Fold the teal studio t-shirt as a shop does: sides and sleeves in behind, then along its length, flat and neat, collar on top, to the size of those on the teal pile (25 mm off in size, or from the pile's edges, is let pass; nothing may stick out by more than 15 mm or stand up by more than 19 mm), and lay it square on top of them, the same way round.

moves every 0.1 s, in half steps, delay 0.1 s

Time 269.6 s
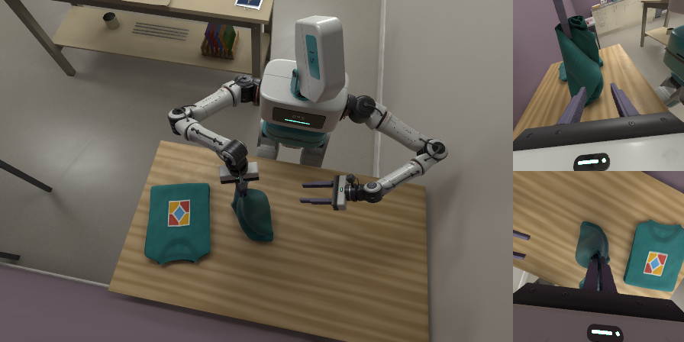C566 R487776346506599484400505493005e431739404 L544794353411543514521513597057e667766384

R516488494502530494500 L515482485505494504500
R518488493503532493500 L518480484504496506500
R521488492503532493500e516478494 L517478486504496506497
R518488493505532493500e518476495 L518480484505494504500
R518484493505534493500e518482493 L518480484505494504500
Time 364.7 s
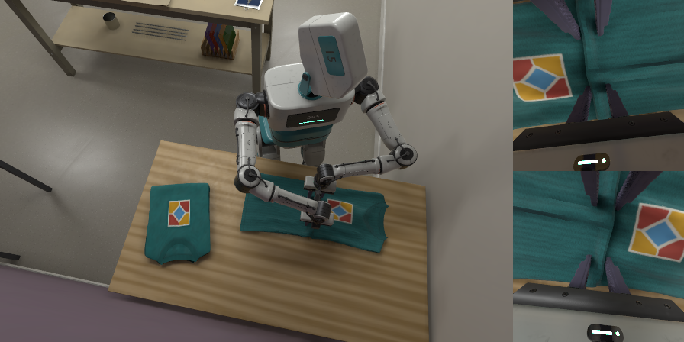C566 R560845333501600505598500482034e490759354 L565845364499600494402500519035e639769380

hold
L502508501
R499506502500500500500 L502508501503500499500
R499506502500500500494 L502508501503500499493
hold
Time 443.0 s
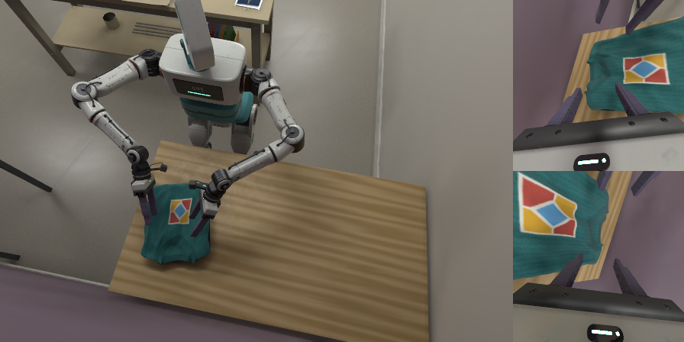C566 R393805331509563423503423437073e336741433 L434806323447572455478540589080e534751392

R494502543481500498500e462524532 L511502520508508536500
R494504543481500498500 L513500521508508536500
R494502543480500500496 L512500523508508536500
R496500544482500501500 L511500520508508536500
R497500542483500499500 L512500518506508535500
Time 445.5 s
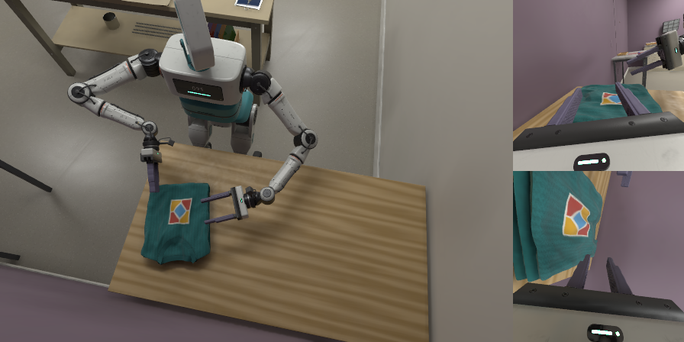C566 R392807359509533406502406467038e320760449 L444805337403507477477500597080e552796414

R517510475523502503500
R518512473525502502488
R519512471525502502500
R520512469525502502491
R522514468527502503500
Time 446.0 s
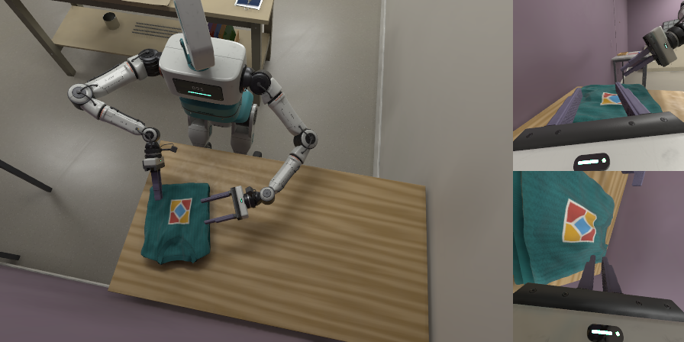C566 R396810351506553415503415447015e327751439 L444805337403507477477500597080e552796414

R522516468527502503500
R522516468528502501500
R522518468528502501500e553478464
R522520468526500500500e555484465
R522522470523500501500
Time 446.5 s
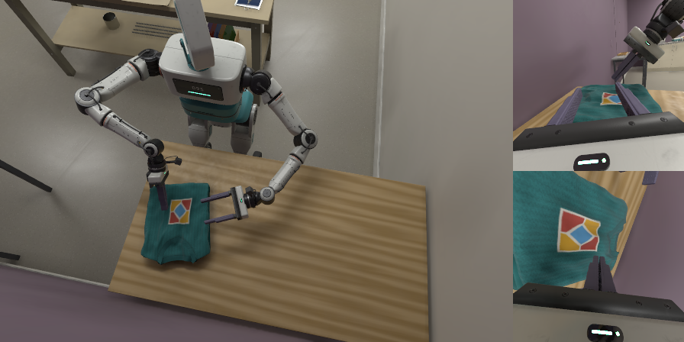C566 R403815342504573432504432427002e341744428 L444805337403507477477500597080e552796414

R521522472523500501500
R520524474522500501500
R517522475517500501500
R514520478515500500500
R512516481513500499500
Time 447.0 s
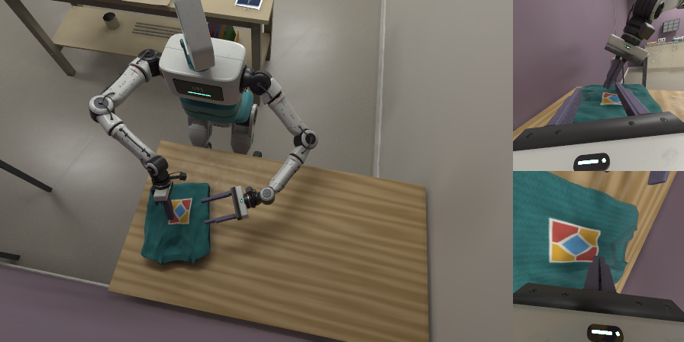C566 R408821334503586449505449414002e354746420 L444805337403507477477500597080e552796414

R511516485511500500500
R507528490508500501500
R502540494
R499540497502500501500
R500532500
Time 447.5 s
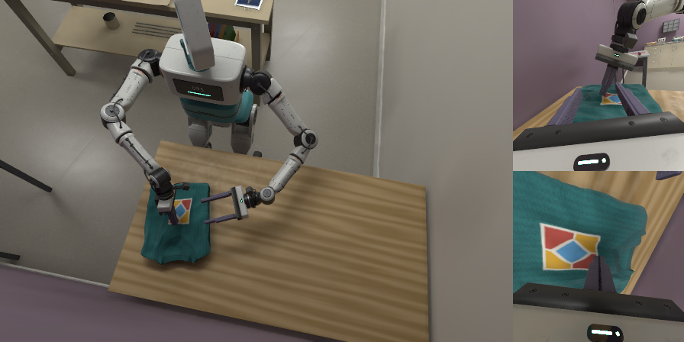C566 R411828331502591458505458410002e362752416 L444805337403507477477500597080e552796414

R500522500
R497514501
hold
hold
R500492500
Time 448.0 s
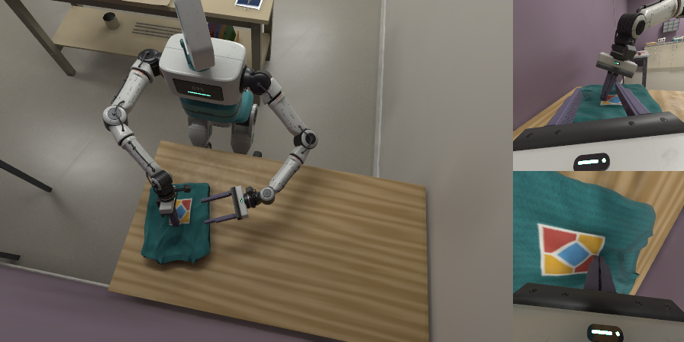C566 R411833331502591458505458410002e363754415 L444805337403507477477500597080e552796414

R499478497e502484501
R498464488498500499500e504478500
R499458478
R498470455494500499500
R498490440491500500500
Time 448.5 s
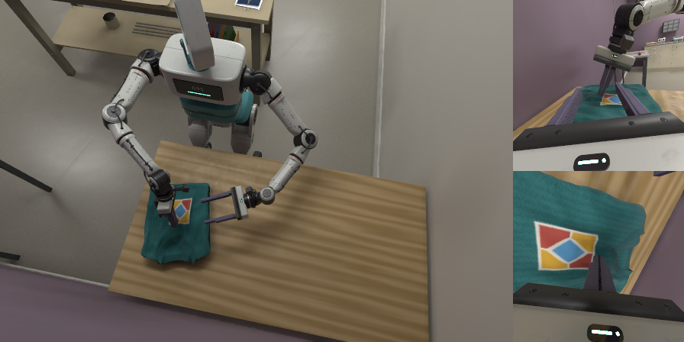C566 R410826328503590457505457410002e364751415 L444805337403507477477500597080e552796414

R500514459494500499500
R502530486
R501534498
R500532500
R500524500
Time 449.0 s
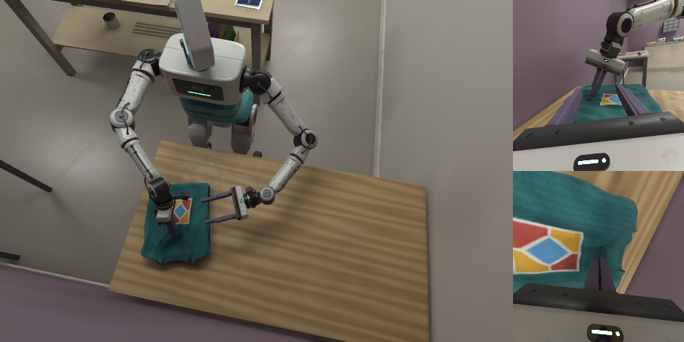C566 R410829320503588453505453412002e369757414 L444805337403507477477500597080e552796414

R497514501
R497508501
hold
R499494502
R496480500
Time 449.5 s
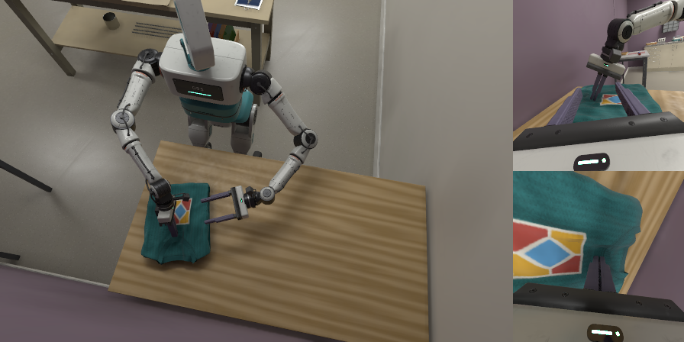C566 R410832319503588453505453412002e369758414 L444805337403507477477500597080e552796414

R482464492498500499500e490476502
R471456487496500500500
R478472490
R493492497
hold
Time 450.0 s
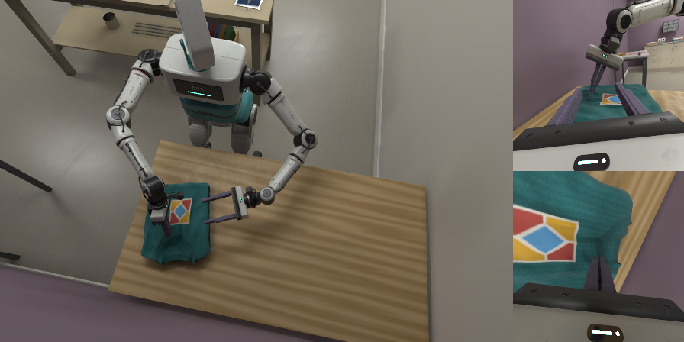C566 R406824318503587451505451413002e366754414 L444805337403507477477500597080e552796414

hold
R471494487496500500500
R443490475494500499500
R438496473492500499500
R451506477492500499500
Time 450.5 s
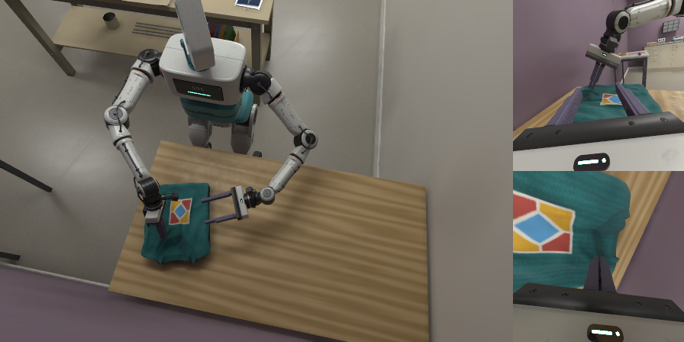C566 R401823316503586450505450414002e363754415 L444805337403507477477500597080e552796414

R473520486494500499500
R492534494
R498536499
R500530500
R500522500
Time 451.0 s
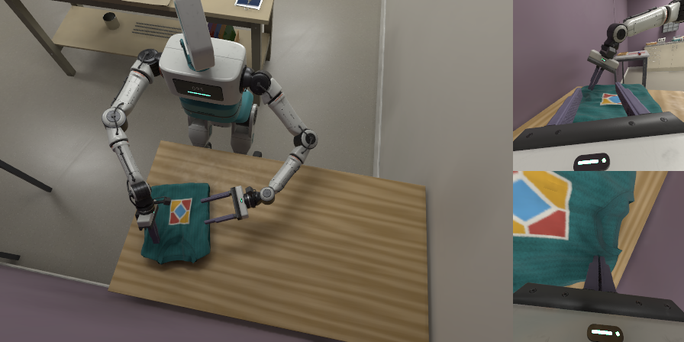C566 R393829312504584446505446416002e361759416 L444805337403507477477500597080e552796414

R500514500
hold
hold
R500492500
R501478503
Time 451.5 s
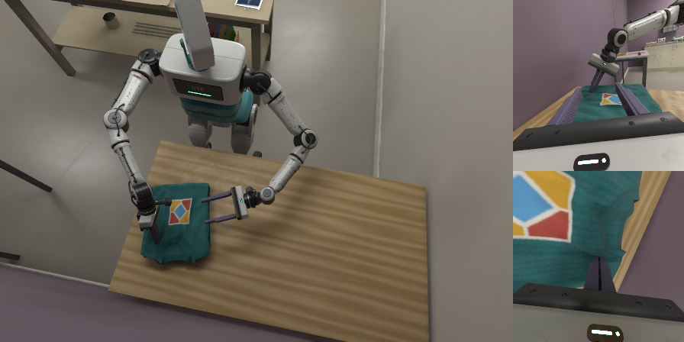C566 R393832312503584445505445416002e361761416 L444805337403507477477500597080e552796414

R500464511504500502500e494470504
R497458523506500501500e487462505
R496470544511500500500
R494492559513500499500
R496516540511500500500
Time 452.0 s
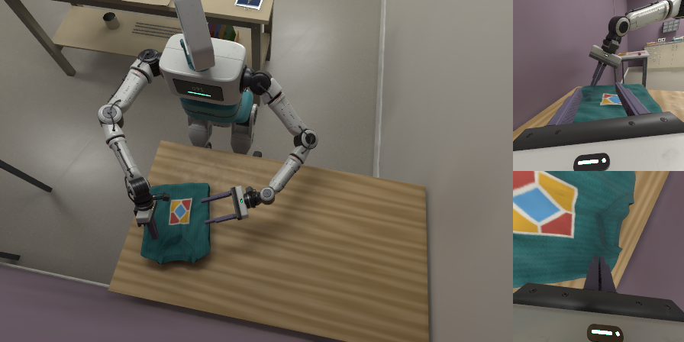C566 R392824317503586449505449414002e357754418 L444805337403507477477500597080e552796414

R499532513
R501538503
R500534500
R500522500
R500514500
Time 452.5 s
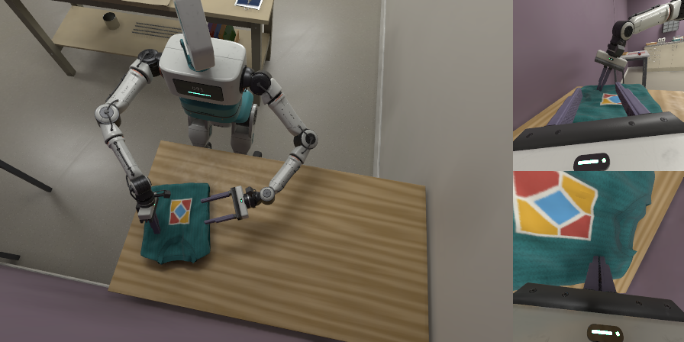C566 R392831322503588453505453412002e355756418 L444805337403507477477500597080e552796414

hold
R500502500
R500492500
R498478504
R494464524
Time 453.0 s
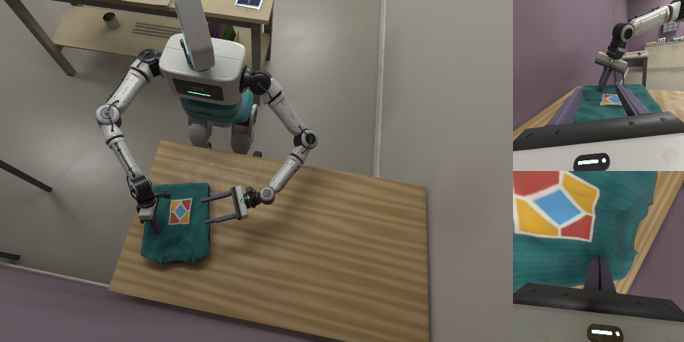C566 R392832322503588453505453412002e355757418 L444805337403507477477500597080e552796414

R489456545503500499500e463458521
R482464562504500500500
R482480573506500501500
R478498580508500501500
R478510580509500500500
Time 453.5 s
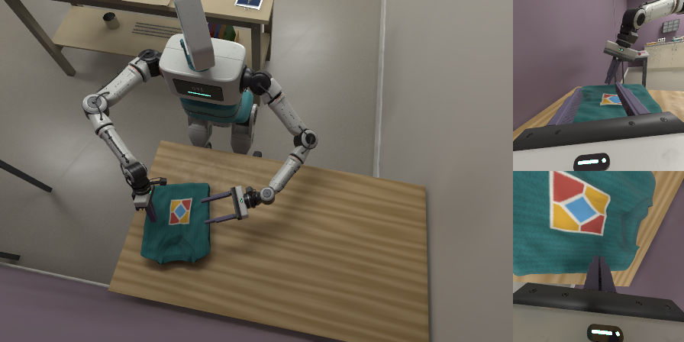C566 R388823336503590456505455411002e344748425 L444805337403507478477500597080e552796414

R487526551
R495536517
R501538503e505510493
R502532501502500501500
R500522500
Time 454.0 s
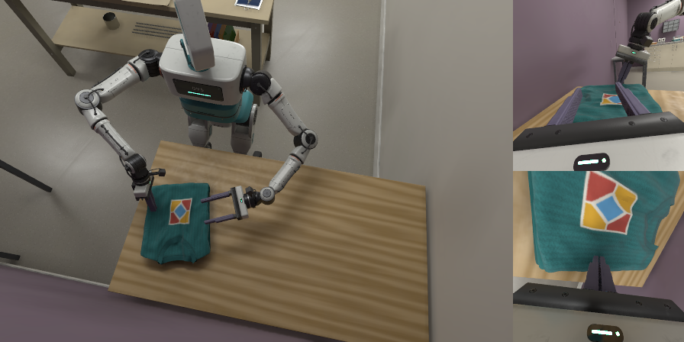C566 R386830347503591459505459409002e337749430 L444805337403507477477500597080e552796414

R498514499
hold
hold
R500492500
R500478500
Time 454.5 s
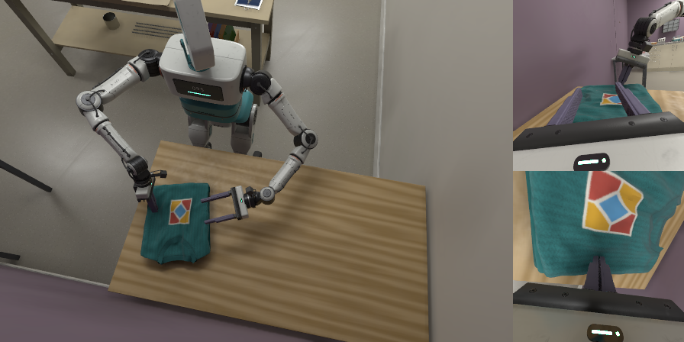C566 R386833347503591459505459409002e337750429 L444805337403507477477500597080e552796414

R500462500
R500456500
R500472500
hold
hold
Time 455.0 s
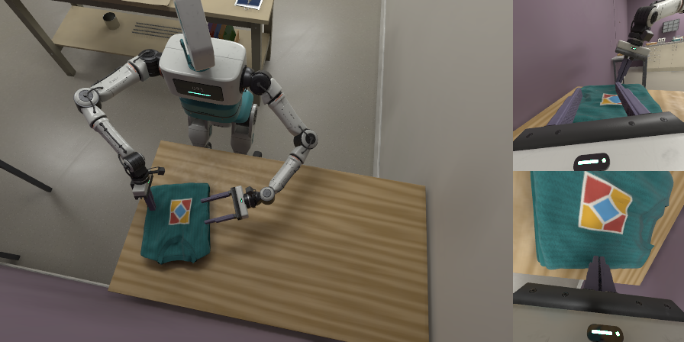C566 R386825347502591459505459409002e337747431 L444805337403507477477500597080e552796414

R514494493 L506500501
R528488486497500501500 L515500500
R538486482496500500500 L523500501e505510513
R544484480494500499500 L528500501e505516518
R547484477494500499500e533490479 L532500503e505514518
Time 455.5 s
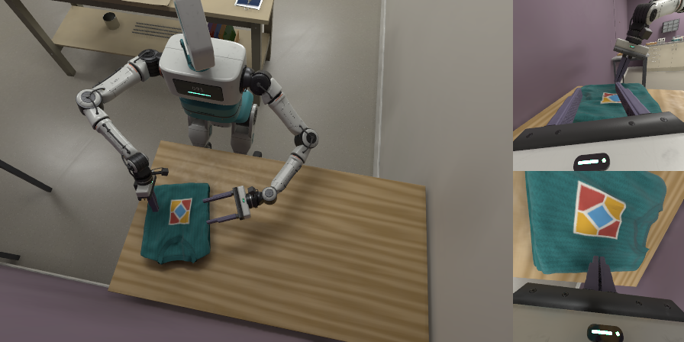C566 R391823344502591458505458409002e341746428 L447805337403507477477500597080e553797416

R551486472494500499500e539490475 L535500500e507510518
R557490470492500499500e543496475 L537500501e507510518
R559494469492500499500 L539500501
R558498466492500499500 L537500501
R562498464491500500500 L534500502e510502513
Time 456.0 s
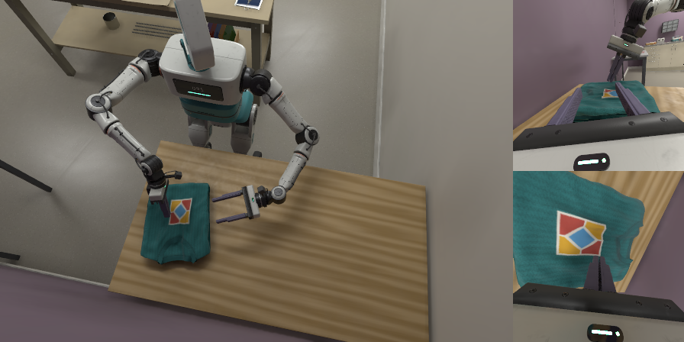C566 R406819337503588452505452412002e352745421 L456805338403507477477500597080e555799421

R560500463491500500500 L532500503e505508513
R559502465492500499500 L530500502e506504511
R555506465492500499500 L523500501e506498507
R552506466494500499500 L517500501
R548508471494500499500 L509500500
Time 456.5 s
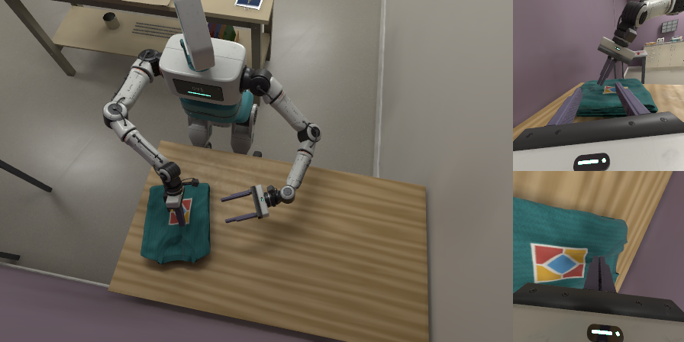C566 R422820327503584446504446416002e367748415 L465805338403507477477500597080e557800424

R542510473494500499500
R535508474494500499500
R529510478494500499500
R522526484
R518542488
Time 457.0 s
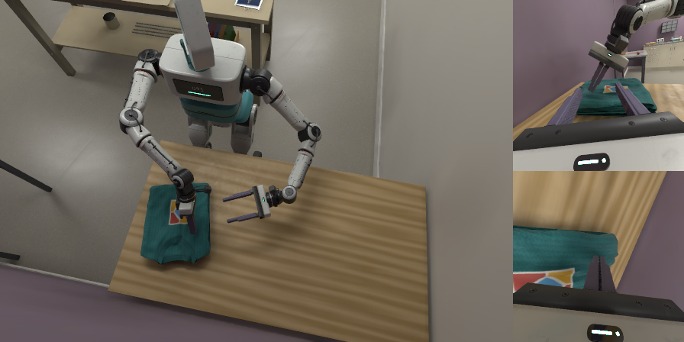C566 R433822319503581442504442419002e380754412 L466805338403507477477500597080e558800424

R511542494 L500500500
R503534499e512512498
R498522499
R498514499
R497508501
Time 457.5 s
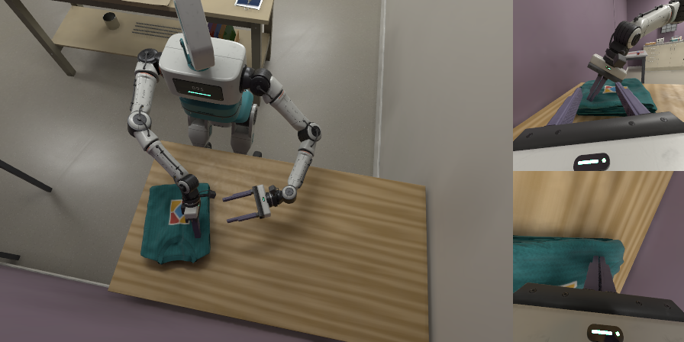C566 R435832318503581441504441419002e385759412 L466805338403507477477500597080e558799424

R496502500
R494492499
R496478498
R498464488497500501500
R503458477494500499500
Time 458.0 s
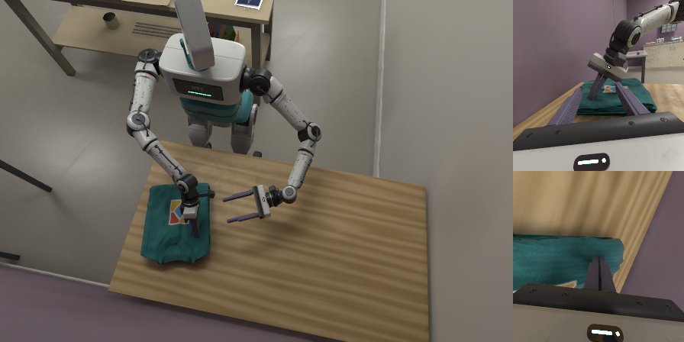C566 R435830317503581441504441419002e384758412 L466805338403507477477500597080e558799424

R507468455487500499500
R507488440483500499500
R507514459
R502530486496500500500
R501536498
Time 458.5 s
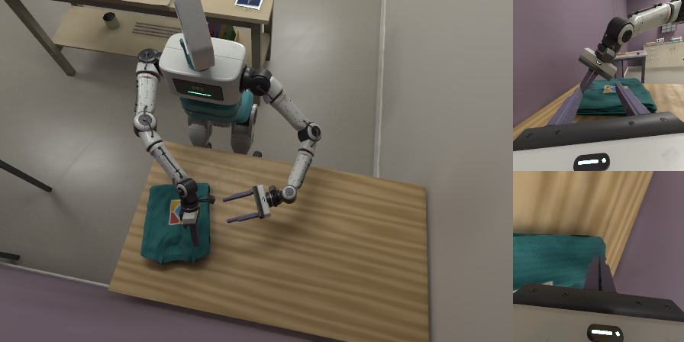C566 R436825307504575434504434425002e391761412 L466805338403507477477500597080e558799424

R500532500
R500524500
R500514500
R497508501
R496504500
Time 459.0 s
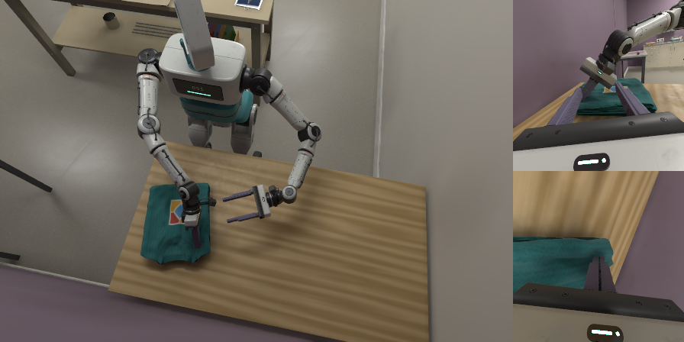C566 R436832307504574433504433426002e392765412 L466805338403507477477500597080e558799424

R496492500
R496478500
R498464499
R500458500e494470498
R502472501
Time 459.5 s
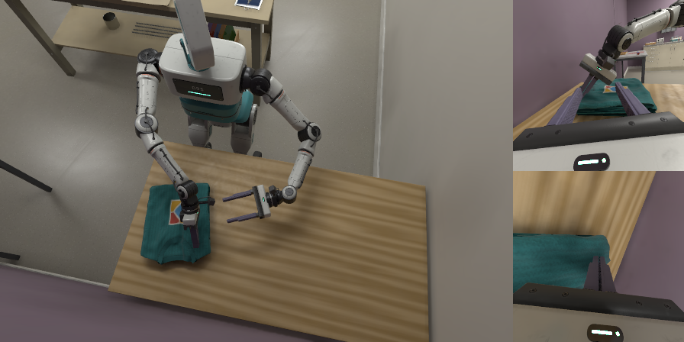C566 R435827307504574433504433426002e390762412 L466805338403507477477500597080e558799424

R500490500
hold
hold
R497490507500500500507 L504498506500500500503
R496480514503500499517 L506494511500500500505
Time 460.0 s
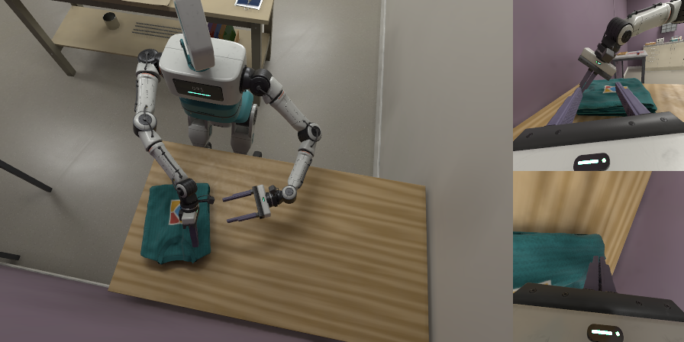C566 R435824307504574433504433426002e390760412 L466805338403507477477500597080e558800424

R492472518504500500500 L508490517
R492468523504500500529 L510490517500500500508e513498516
R490464528504500500500 L513490521e514498519
R490462533506500501520 L514488523500500500505e515498522
R487460536506500501500 L513486525e516494522
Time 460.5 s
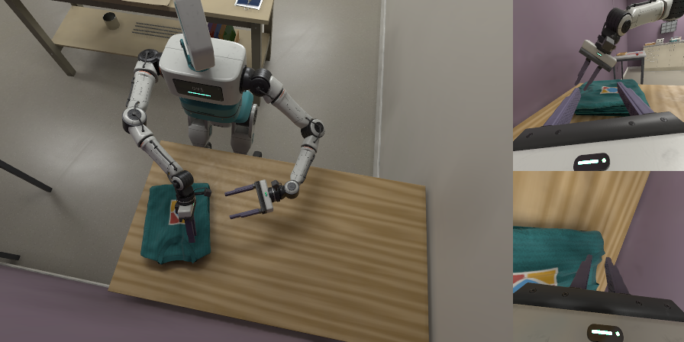C566 R433815313504577436504436423041e382752412 L469802343403507477477500597093e561798428

R486460537506500501510 L514486528500500500504e514498523
R482460540506500501500 L516484529e512502527
R481458544506500501511 L518482529500502500505e511504529
R477458547506500501500 L517482531e510504528
R476458551508500501512 L516482533500500500505e510504533
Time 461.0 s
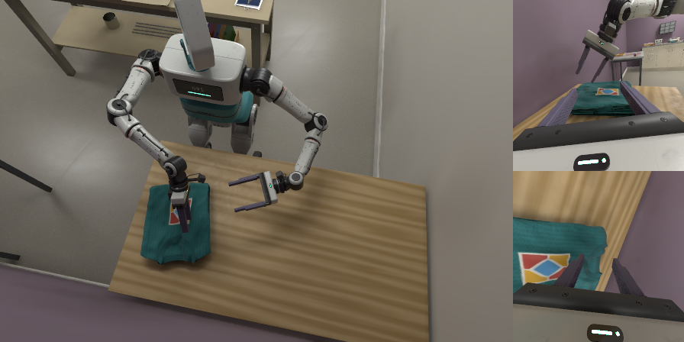C566 R428803325503580440504440420066e372742415 L473798351403507477477500597102e565798436

R473458552508500501500 L518482534
R472460553506500501511 L521482533500500500505
R472462553506500501500 L519482532e511498531
R472462555509500500510 L517482531500502500504e504508530
R470464554509500500500 L517482531
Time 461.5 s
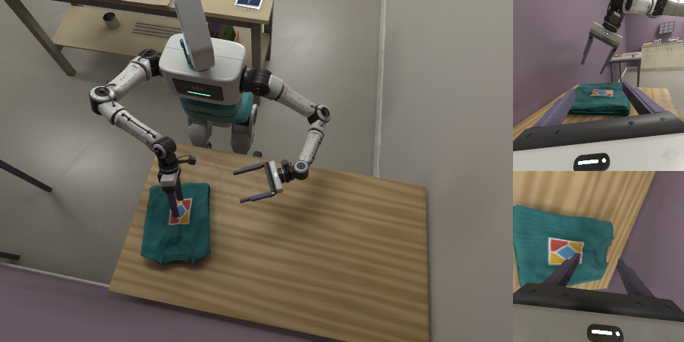C566 R421792340503583445505445417098e360733421 L479793360403508477477500597116e569797445

R471468553506500501510e465470531 L517482531499502502504
R471470551506500501500 L518484529
R471474551506500501508 L516486529500500500504
R473478547506500501500 L513486525
R473480543506500501506 L512486523
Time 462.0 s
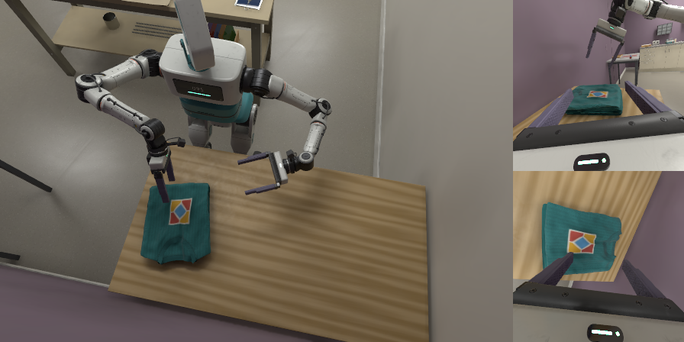C566 R413783354503586450505449414117e349726430 L483788369403507477477500597124e571797454

R476482540 L513488521
R478486536504500502504 L511490520500502500504
R480488531 L508492517
R485492524504502500500 L506494511
R492496514 L504496506
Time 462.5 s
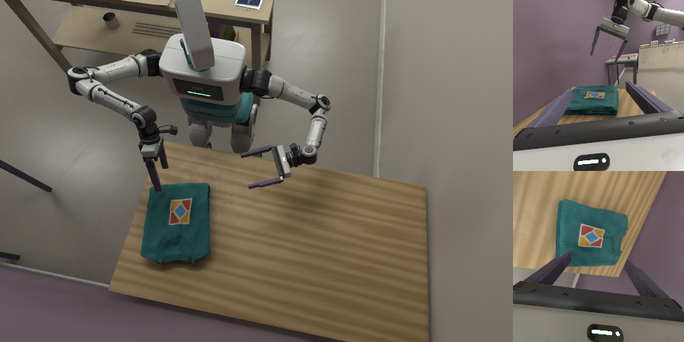C566 R406779364503588452505452412127e342724436 L486785374403507478478500597128e571798459

R498500504502500501500
R500500500 L500500500
hold
hold
hold
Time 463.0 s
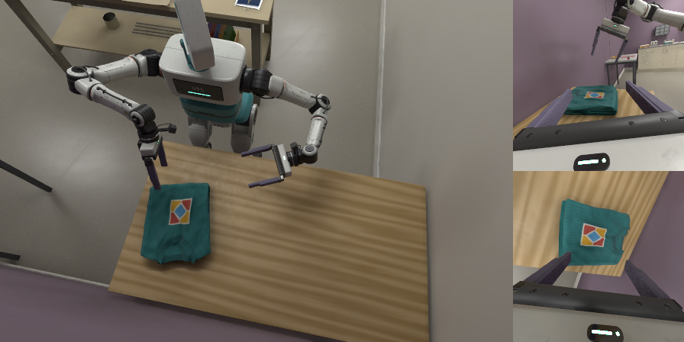C566 R406779365503588453505453412127e341724437 L487785374403507478478500597128e571798460

hold
hold
hold
hold
hold
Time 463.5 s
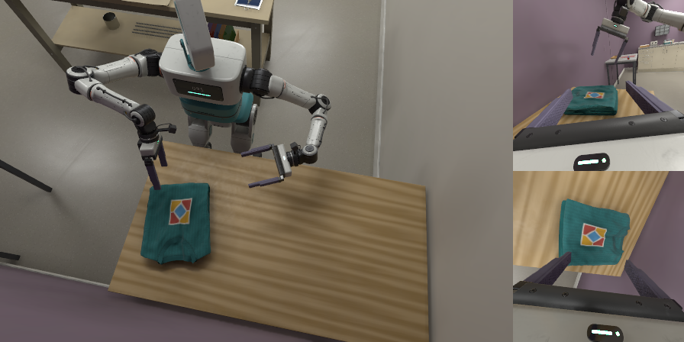C566 R406779365503588453505453412127e341724437 L487785374403507478478500597128e571798460

done
